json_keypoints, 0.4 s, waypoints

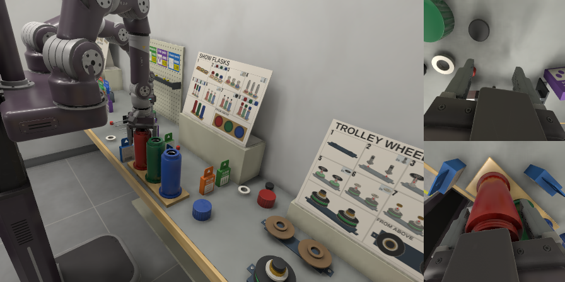R 289 -73 129, 0 -1 -100, 79 -61 1, 84. L 519 319 70, -1 0 -100, -20 -98 0, 68. Base. Camera -94 -855 598, 63 63 -46, 74 -66 10
{"right": {"points": [288.8, -72.0, 248.7, 248.1, -41.2, 128.3, 330.3, -104.5, 129.0]}, "left": {"points": [519.8, 319.4, 190.3, 510.4, 276.2, 70.4, 528.0, 362.4, 70.2]}, "base": [0.0, 0.0, 0.000]}

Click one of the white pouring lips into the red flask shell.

{"right": {"points": [289.3, -72.4, 277.6, 238.5, -64.9, 157.5, 340.9, -81.3, 157.8]}, "left": {"points": [520.3, 319.6, 190.1, 509.8, 276.4, 70.3, 528.1, 362.5, 70.0]}}
